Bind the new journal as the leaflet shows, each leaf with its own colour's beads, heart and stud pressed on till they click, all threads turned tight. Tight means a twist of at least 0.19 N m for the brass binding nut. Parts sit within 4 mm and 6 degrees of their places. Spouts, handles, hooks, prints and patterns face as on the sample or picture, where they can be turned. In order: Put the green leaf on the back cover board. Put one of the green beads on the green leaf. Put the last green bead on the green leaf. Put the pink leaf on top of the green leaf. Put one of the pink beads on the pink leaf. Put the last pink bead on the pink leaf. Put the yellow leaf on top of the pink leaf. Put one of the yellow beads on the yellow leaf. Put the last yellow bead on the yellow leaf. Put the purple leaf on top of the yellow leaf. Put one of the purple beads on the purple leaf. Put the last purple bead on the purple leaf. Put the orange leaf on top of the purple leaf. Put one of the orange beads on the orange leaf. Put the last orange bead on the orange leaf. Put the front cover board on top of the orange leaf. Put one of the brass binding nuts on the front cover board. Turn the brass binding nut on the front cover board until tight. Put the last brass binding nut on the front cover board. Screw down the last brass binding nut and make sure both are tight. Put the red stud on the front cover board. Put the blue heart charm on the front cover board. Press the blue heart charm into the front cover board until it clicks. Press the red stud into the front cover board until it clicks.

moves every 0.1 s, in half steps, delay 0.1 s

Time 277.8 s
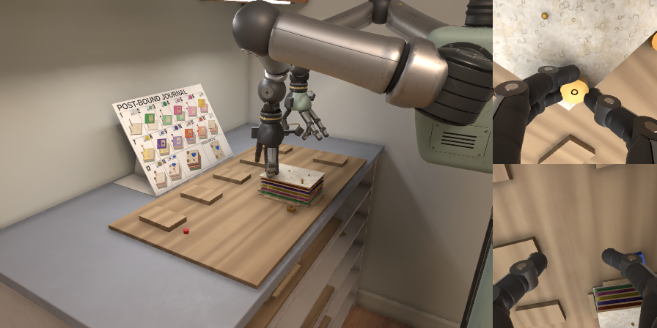C522 R542597560500600499579500438053t500464645i523603629m500534647r477603629e609495577 L515607501501600500509500400017t500517643i523495645m500483646r477411640e504508433

L501498499500514500500m500526488r500502501
L501498499500536500500r500502501
L503496500500550500500r500503501
L503496500500556500500
L503498500500544500500r500503501
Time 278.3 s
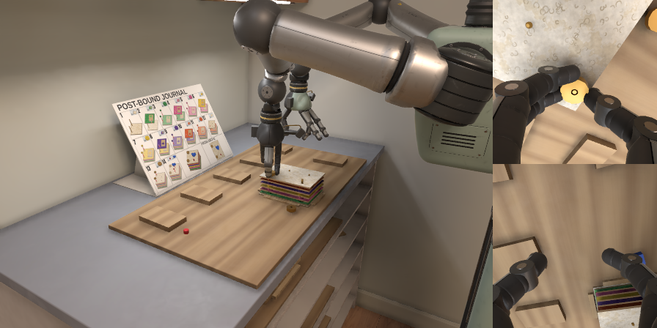C522 R542597560500600499579500438053t500464645i523603629m500534647r477603629e609495577 L516607501501600501472501404017t500517643i523495645m500483646r477417643e505506434

L501498499500520500500r500504502
Lr500505502
hold
hold
hold
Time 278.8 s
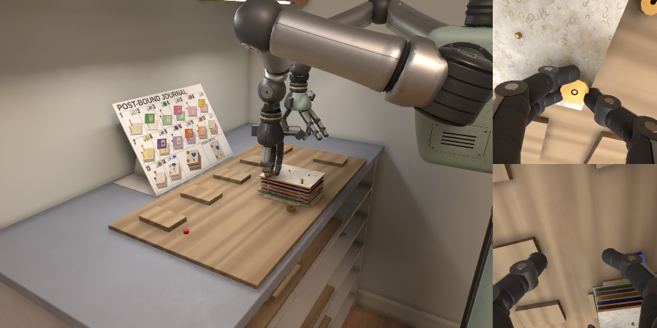C522 R542597560500600499579500438053t500464645i523603629m500534647r477603629e609495577 L516607502501600501468501405017t500517643i523495645m500483646r477422645e505506434

hold
L503496497
hold
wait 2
L501498499500524500500e507488507
L503498500500548500500
